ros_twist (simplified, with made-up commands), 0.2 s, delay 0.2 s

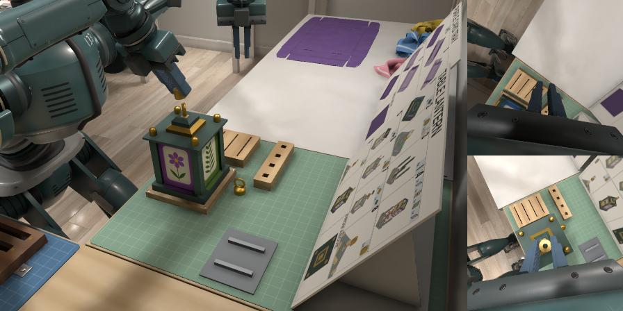R 376 -4 238, 23 41 -88, 96 -26 13, 21. L 381 283 201, 0 0 -100, 91 42 0, 11. Base. Camera 761 -589 563, -35 74 -57, 91 41 -3

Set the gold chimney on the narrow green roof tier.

right_twist: {linear: {x: 0.000, y: 0.000, z: 0.000}, angular: {x: 0.00, y: 0.00, z: 0.00}}
right_gripper: {position: 0.015}
left_twist: {linear: {x: 0.000, y: 0.000, z: 0.000}, angular: {x: 0.00, y: 0.00, z: 0.00}}
left_gripper: {position: 0.011}
cmd_vel: {linear: {x: 0.000, y: 0.000}, angular: {z: 0.00}}
